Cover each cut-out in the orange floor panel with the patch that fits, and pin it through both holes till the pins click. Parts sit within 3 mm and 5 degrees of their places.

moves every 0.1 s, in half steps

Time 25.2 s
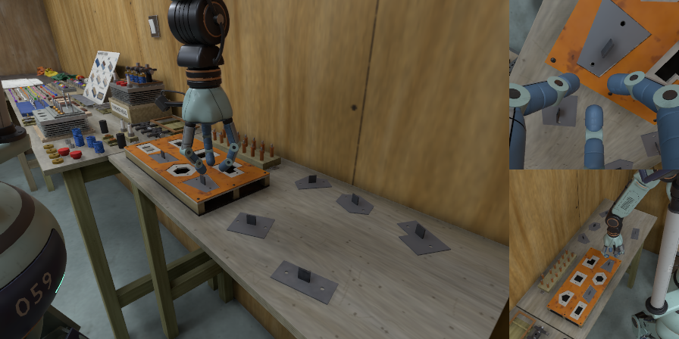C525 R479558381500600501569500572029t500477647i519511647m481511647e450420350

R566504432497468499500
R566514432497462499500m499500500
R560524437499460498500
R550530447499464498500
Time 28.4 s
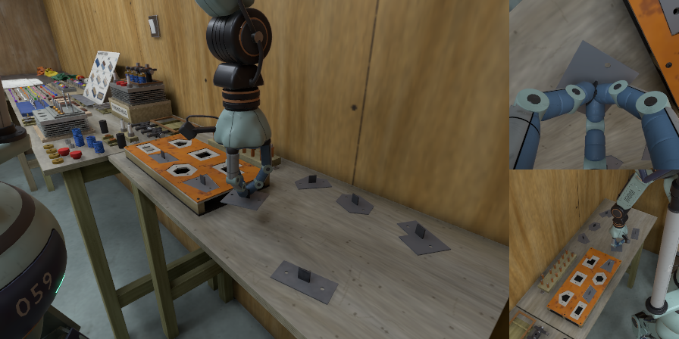C525 R493563370500600500542500591000t500492645i505505644m495504644e460425345

R463452584500518500500
R460466592500520500500
R457478595501520502500
R456486598503520501500
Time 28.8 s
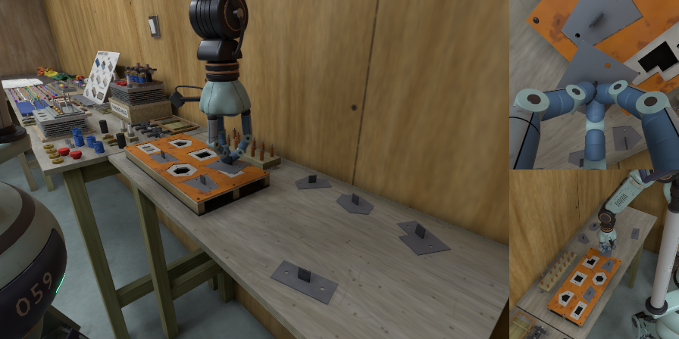C525 R484556390500600499555500584000t500492645i505505644m495504644e452422351

R456494598503520501500
R456500598501520502500
R458504597501520502500
R458512597502520499500
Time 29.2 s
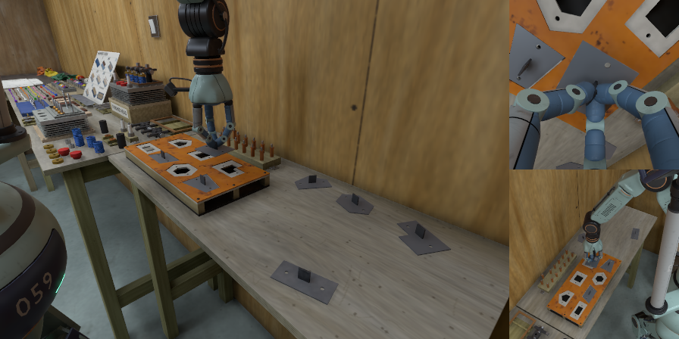C525 R475557411500600499567501574000t500493645i505505644m495504644e448425362

R458518597502520499500
R459526590503518501500
R463534578503514501500
R477536552503508501500
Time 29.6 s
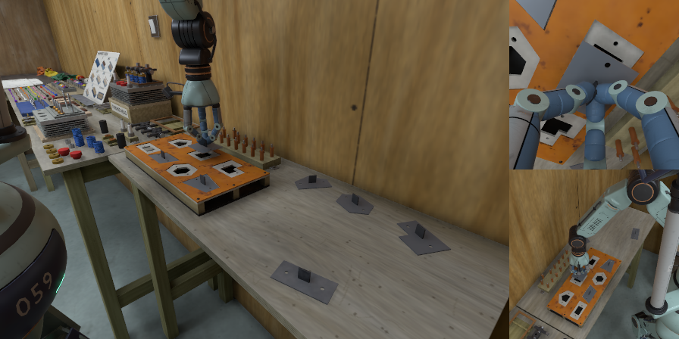C525 R466563430500600500575500566000t500493645i505505644m495504644e446433376

R490532525500504500500
R498520507500502500500
hold
hold
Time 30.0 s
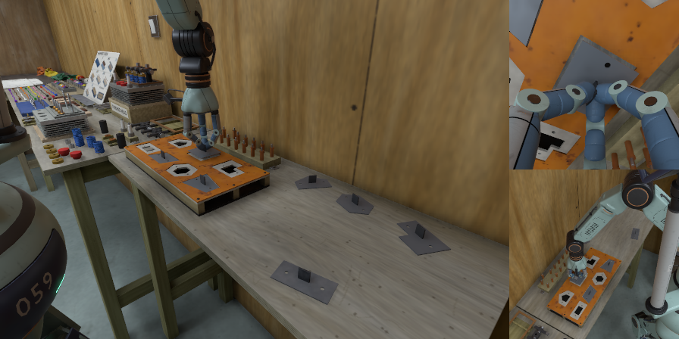C525 R466566432500600500576500565000t500493645i505505644m495504644e446437380

hold
R497500499
R496504500502498499500
R497506499
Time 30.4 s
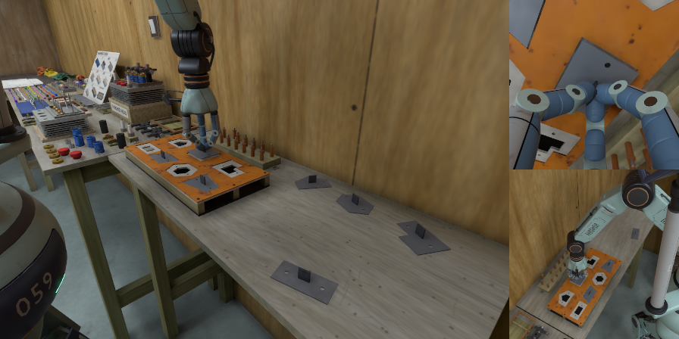C525 R465567432500600500576499565000t500493645i505505644m495504644e446437379

R500506500
R500508500
R500508500
R500506500
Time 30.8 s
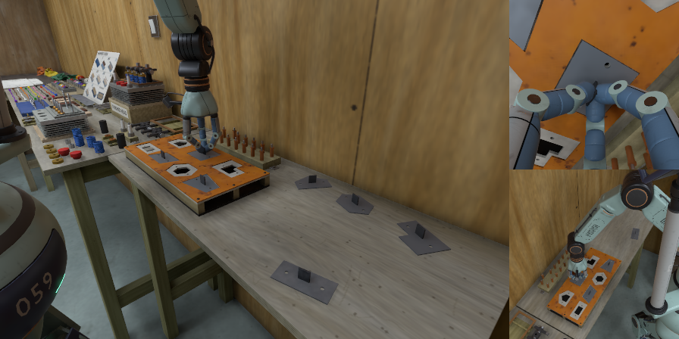C525 R465568432500600500576499565000t500493645i505505644m495504644e447437380

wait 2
Rt500515492i482489487m518489487
R499500498t500499500i499500500m501500500
R499498498t500498500i502501500m498501500
R500496500t500496500i503502500m497502500
R500484500t500490500i509505500m491505500
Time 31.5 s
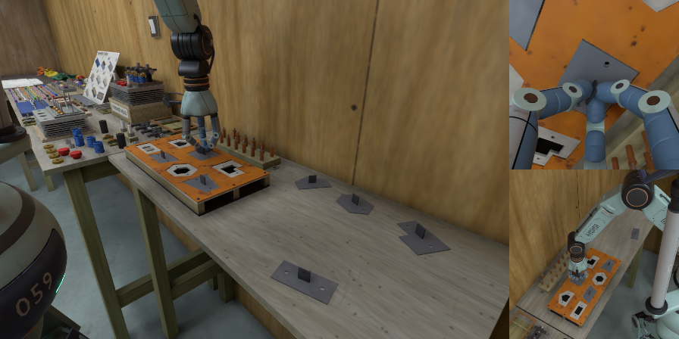C525 R465568431500600500576499565004t500489646i507506645m492506645e447437380

R504470499501498497500t500487500i511505501m489505501
R520458490503496497500t500490500i510504501
R542452482503492497500t500495501i507502501m494502501
R567460473502484495500t500499501m497501501
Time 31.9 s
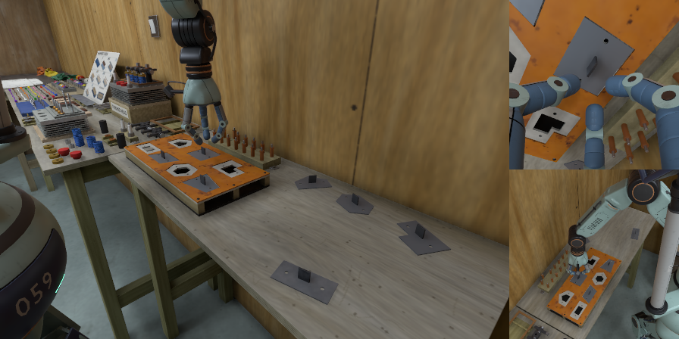C525 R470560430502600502573497568027t500477646i518511646m482511646e446432374

R585472464502474495500
R592484461500464496500
R594494460500460494500
R594500460500458494500m499500500
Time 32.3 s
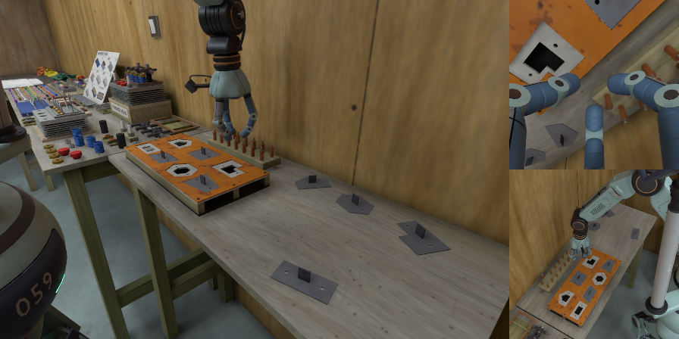C525 R489556421505600505555494584029t500477647i519511646m481511647e453431367

R594504460500458494500
R592508461500458494500
R594510460498458494500
R594516460496458495500
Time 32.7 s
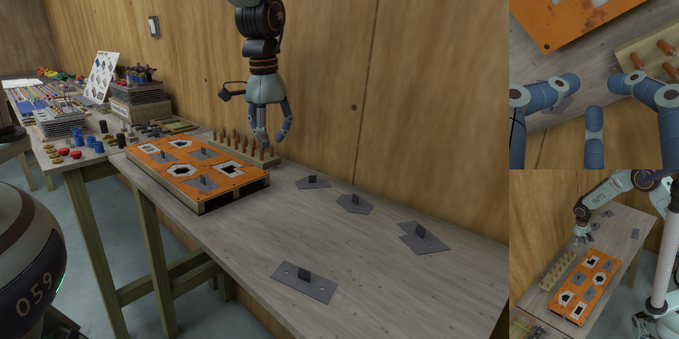C525 R509557413506600506526492596029t500477647i519511646m480511647e462435363

R592522461496458495500
R585528464497460497500
R572532471499466496500
R550532479499476496500
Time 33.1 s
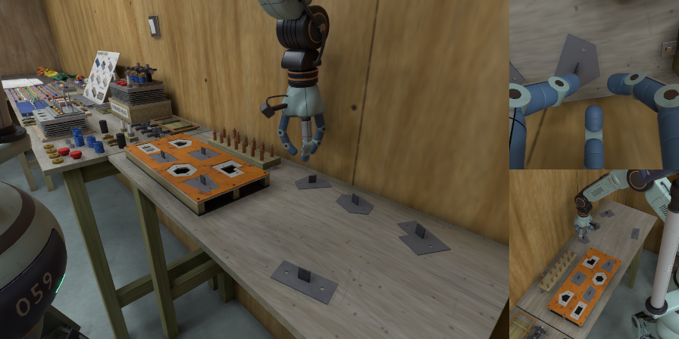C525 R528563405506600506496494600029t500477647i519511646m480511647e472444360

R525528488499486496500
R509516496499492498500
hold
hold
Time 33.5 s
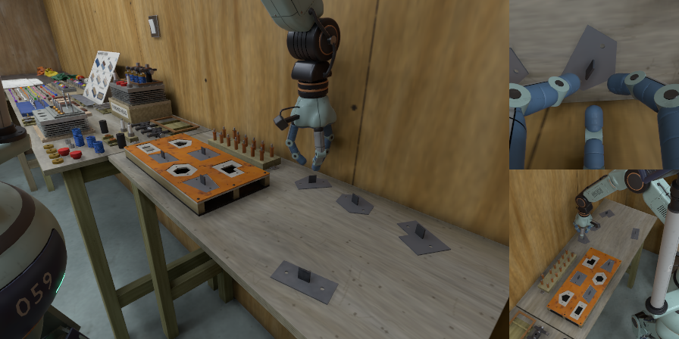C525 R531567404507600506489494599029t500477647i519511646m480511647e474447360

hold
hold
R499510498t500503499i498499499m503498499
R500522496t500509497i490494496m511494495
R500532496t500505500i497498501m504498500
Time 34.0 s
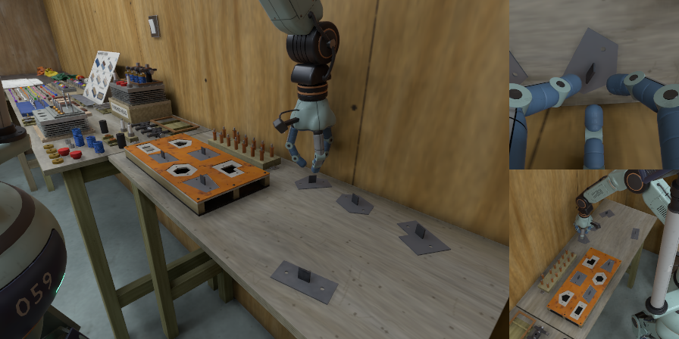C525 R531569403507600506489494599023t500480646i517510645m483509646e475448361

R499536498t500503501m502499501
R499532498t500501502i500500503m500500503
R500522500t500503501i497498501m503499501
R500512500t500505500i495497500m504498500
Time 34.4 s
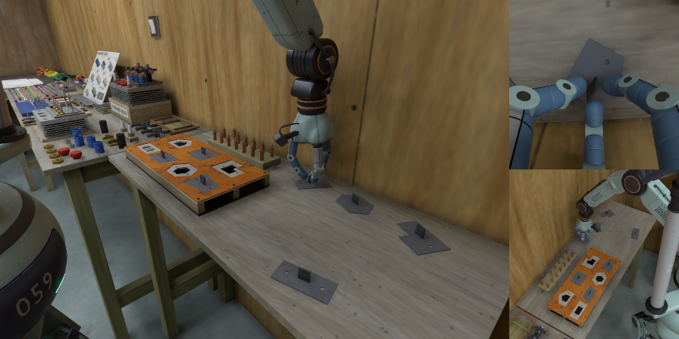C525 R531575403507600506489494599017t500484647i515508647m486508647e477452362

Rt500505500i494497500m505497500
Rt500506500i494497500m505497500
Rt500505500i495497500m505497500
Ri494497499m505497499
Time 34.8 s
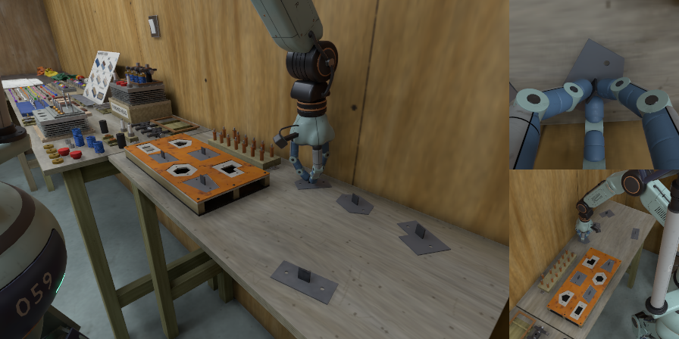C525 R531576403507600506489494599005t500490647i509506648m491506647e477452362

Rt500508496i489494494m510494494
Rt500519488i476485481m524486482
Rt500529478i466480466m534480467
Rt500530477i466479464m534479465
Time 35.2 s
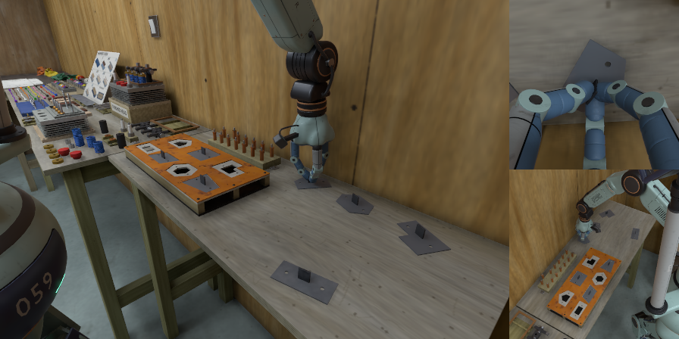C525 R531576403507600506489494599000t500492646i505504646m494504646e477452362

hold
R500496500t500529479
R498484501i467479466
R493466505500502500500
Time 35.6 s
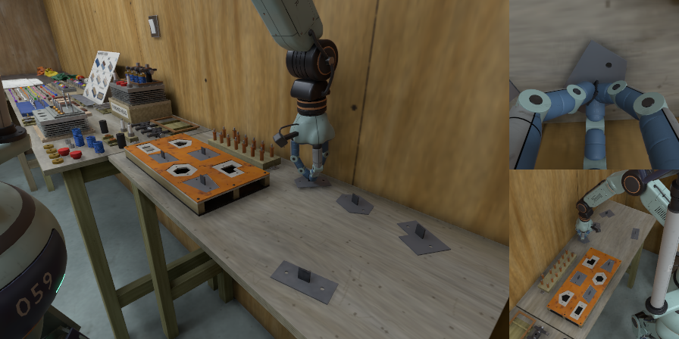C525 R531575403507600506489494599000t500493646i505505646m495504645e476451361

R474450516500506500500
R453438528501512502500
R432442541501520502500
R418454548501528502500
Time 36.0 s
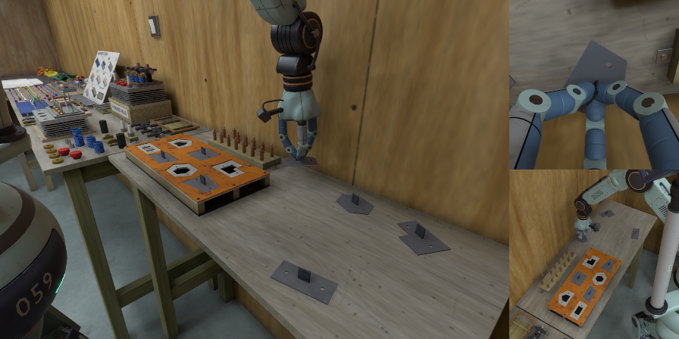C525 R524564407507600506496494600000t500493646i505505646m495504645e469442362

R411468553501530504500
R411478553502530506500
R410484555500532506500
R410488555500532506500
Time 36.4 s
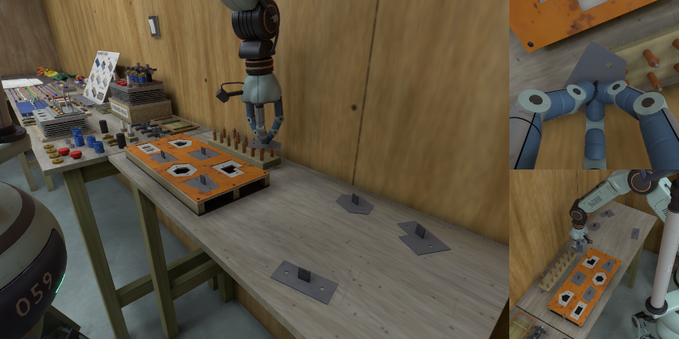C525 R503557420506600505522494597000t500493646i505505646m495504645e459435367

R408492556500532506500
R407496554500532504500
R408498556500532504500
R410502555498532507500
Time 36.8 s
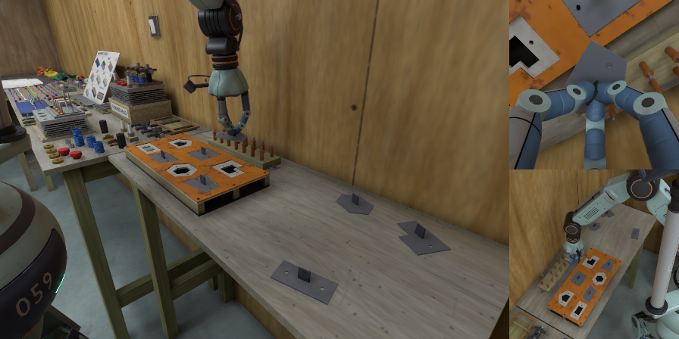C525 R482556432505600503545495589000t500493646i505505646m495504645e450434374

R410506555498532507500
R408510556500532504500
R407512554500532504500
R409516554500530504500
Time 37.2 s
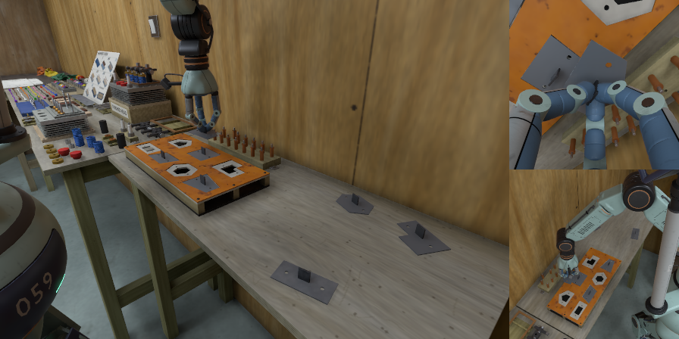C525 R462558444502600501565498576000t500493646i505505646m495504645e442437382

R415524551499526503500
R427530545499520503500
R450532532501512502500
R476530515
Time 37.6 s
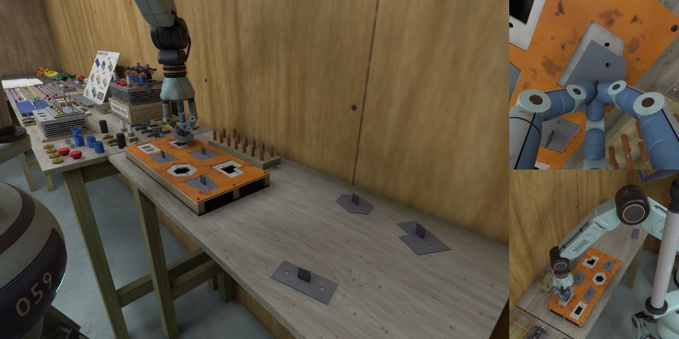C525 R448563453500600500575500566000t500493646i505505646m495504645e435442391

R493518503i468478466
R498506501501500502500
hold
hold
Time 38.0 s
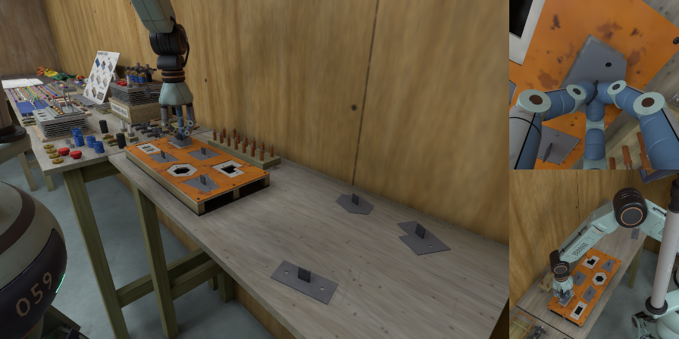C525 R446567454500600500576500565000t500493646i505504646m495504645e435444392

R497500499
R496504500
R496506500
R497506499
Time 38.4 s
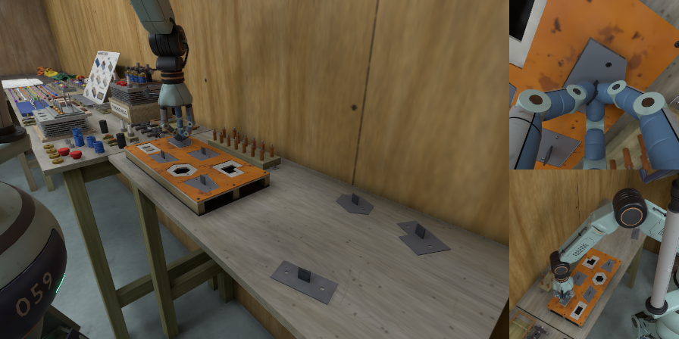C525 R445567454500600500576500565000t500493646i505504646m495504645e435444392

R500508500
R502508499
R502506499
hold
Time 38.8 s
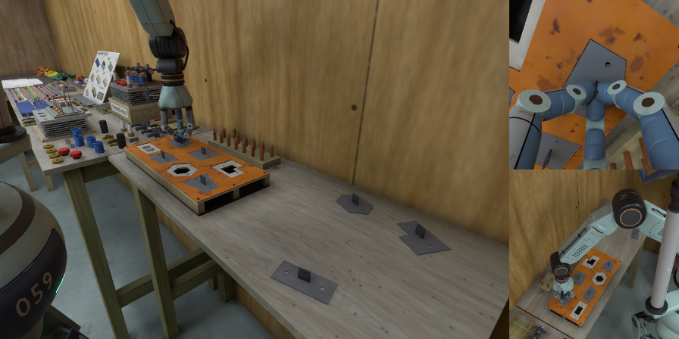C525 R445568454500600500576500565000t500493646i505504646m495504645e435445393

Ri467479465
hold
Rt500522485i473483476m527483477
R500502500t500508496i490493494m510494494
R500500500t500499500i501500500m499500500
R500498500t500497500i503501500m498502500
R500496500t500496499i504502499m496502499
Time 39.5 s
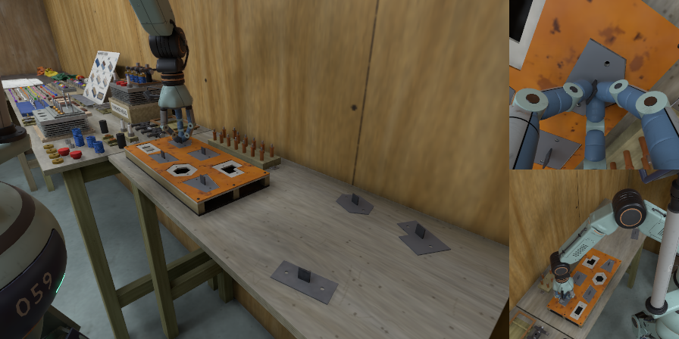C525 R445568454500600500576500565004t500489646i507506646m493506646e435445393

R500482500t500486499i512506500m489506500
R501466497t500485500i512506501m489505501
R517456487t500491501m490504501
R537456473500502500500
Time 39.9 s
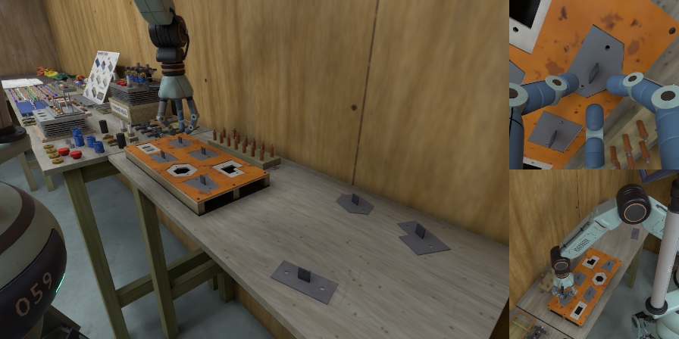C525 R448561452500600500576500565029t500476646i518512647m482511646e435441389

R562466455500506500500i502500500
R581478442500508500500t500501500
R589486436500510500500
R591492436497512499500
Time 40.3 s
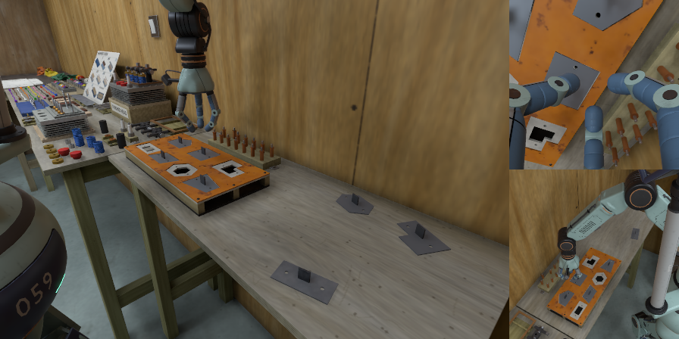C525 R465556440499600501580500560030t500477646i520511647m480511646e442435380

R589496436497512499500
R591496436499510498500
R590498434500510500500
R590500434500512500500
